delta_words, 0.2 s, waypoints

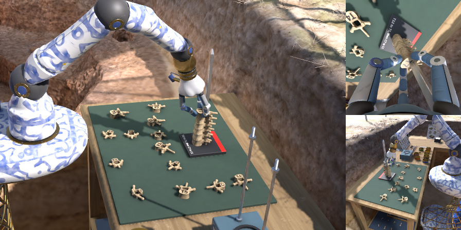R 144 957 1614, 29 95 9, 92 -30 25, 27, tips 0 -12 145, 23 14 146, -22 12 146. Base. Camera 1110, 3 52 86, 100 -6 0

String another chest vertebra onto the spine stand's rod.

R right 0 tipaway 0 close 14t500509496i484493493m516495494 B500501500
